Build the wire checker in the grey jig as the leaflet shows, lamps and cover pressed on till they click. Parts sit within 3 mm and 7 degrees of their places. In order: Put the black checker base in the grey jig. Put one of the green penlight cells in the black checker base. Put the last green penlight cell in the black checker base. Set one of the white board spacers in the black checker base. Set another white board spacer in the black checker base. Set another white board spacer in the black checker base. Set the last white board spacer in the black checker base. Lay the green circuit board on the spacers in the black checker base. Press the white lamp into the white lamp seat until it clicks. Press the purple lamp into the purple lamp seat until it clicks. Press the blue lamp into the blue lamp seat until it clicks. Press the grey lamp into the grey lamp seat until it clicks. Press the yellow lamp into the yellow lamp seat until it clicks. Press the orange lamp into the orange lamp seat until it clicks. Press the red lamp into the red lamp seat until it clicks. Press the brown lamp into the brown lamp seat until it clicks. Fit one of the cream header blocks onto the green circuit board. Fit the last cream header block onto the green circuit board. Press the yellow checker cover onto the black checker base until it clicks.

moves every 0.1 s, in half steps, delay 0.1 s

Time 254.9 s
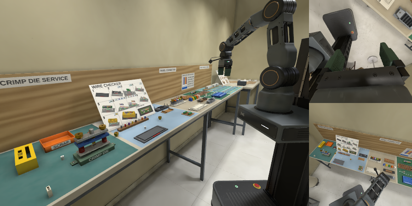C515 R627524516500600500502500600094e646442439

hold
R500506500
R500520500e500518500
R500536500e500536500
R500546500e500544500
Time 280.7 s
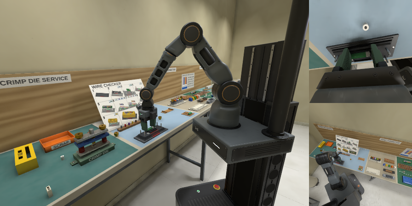C515 R487586433501600500569500572056e539469426

hold
hold
hold
R498488501
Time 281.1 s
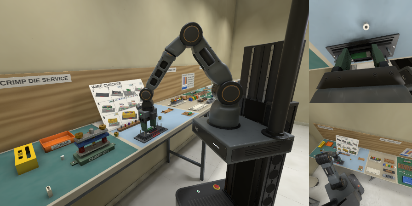C515 R487587433501600501569499573056e538469426

R502474503500500500505
R521460517
R542452533
R561458551
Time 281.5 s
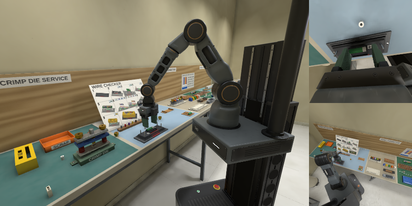C515 R491579437501600501569499573057e546465426

R573472564
R581486571
R584496571500498500500
R584500571
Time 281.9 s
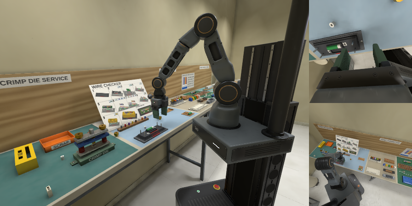C515 R508574452501600500568500573061e559460430

R584502571
R584502571
R584500571
R584500571
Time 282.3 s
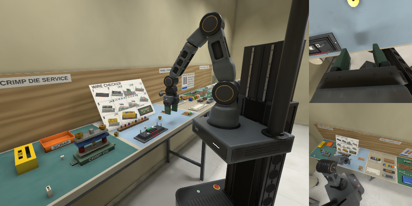C515 R527574467500600500568500573061e568458433

R584502574
R584502574
R585500573
R584500571502498499500
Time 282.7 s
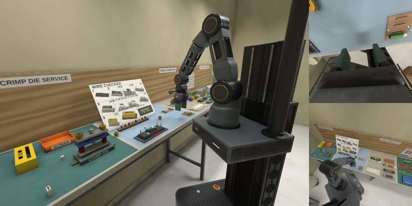C515 R545574483500600500568500573061e573458438

R581504571
R576512567
R566522558
R540530535
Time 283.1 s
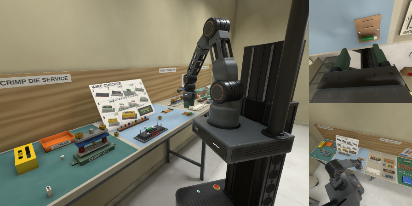C515 R562577497500600500567500574061e576460446

R517532515
R504524505
R500512503
hold
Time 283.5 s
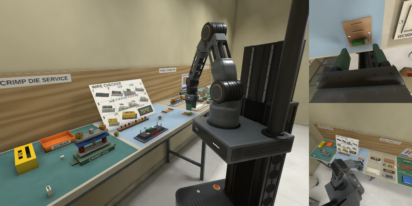C515 R564582499500600500568500574061e575462451

R500502500
hold
hold
hold
R489516511
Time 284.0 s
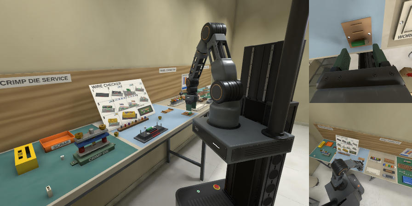C515 R564582499500600500568500574061e575462452

R479534522
R482538516
R492532506
R498518501
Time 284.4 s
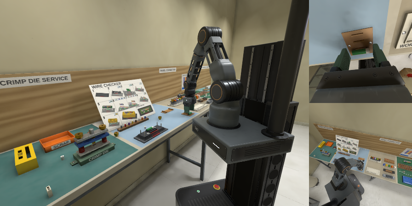C515 R561588502501600500568500574061e572466458

hold
R502500499
R502500499500502500495
hold
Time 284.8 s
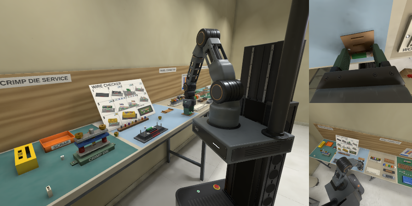C515 R561590502500600500568500574061e572467460

hold
hold
R500500500500498500495
hold
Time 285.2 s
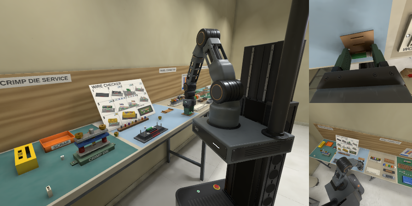C515 R561590502500600500568500573052e572467460

R500500500500500500495
hold
hold
R500500500500500500495
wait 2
R500488500
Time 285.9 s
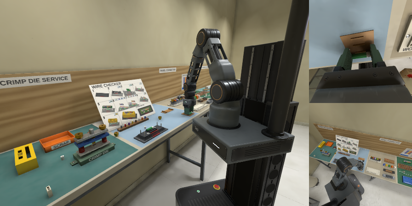C515 R561590502500600500568500574049e572467460

R499476498500498500500
R494470492500486500500
R487468487500474500500
R484466482500466500500
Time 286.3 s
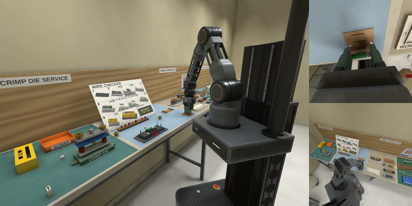C515 R560585501500600500562500578049e573464454

R481468479500464500500
R481472476500464500500
R480474478500462500500
R479476476500462500500
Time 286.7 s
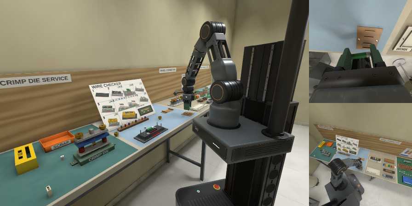C515 R556578497500600501538499592049e573460446

R476482473500464500500
R475486471500464500500
R475488471500464500500
R474490470498464501500
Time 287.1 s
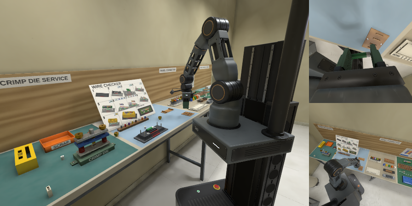C515 R550574491500600501510499599049e573458440

R472492468498462501500
R471496467500462500500
R470500465500464500500
R468500466500464500500
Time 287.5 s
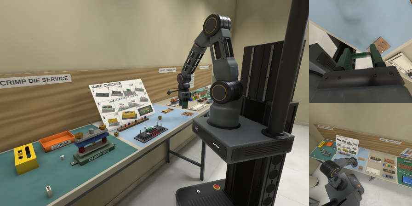C515 R544573483500600501481499598049e573457436

R470500468500464500500
R471500467500464500500
R470500465500464500500
R468500466498464501500
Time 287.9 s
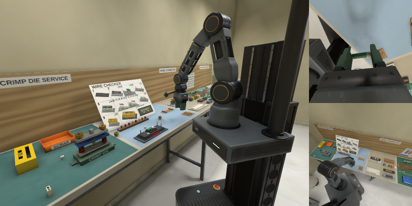C515 R537573476500600501455499589049e572457433

R468500466498464501500
R470500465500464500500
R470500465500464500500
R470500465500462500500
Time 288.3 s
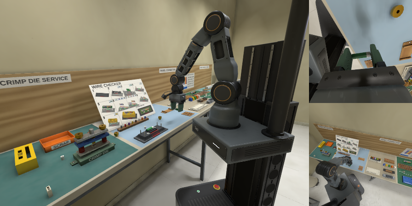C515 R531573468500600501432499573049e570457431

R470500465500462500500
R470500465498464501500
R470500468498464501500
R470500468500464500500
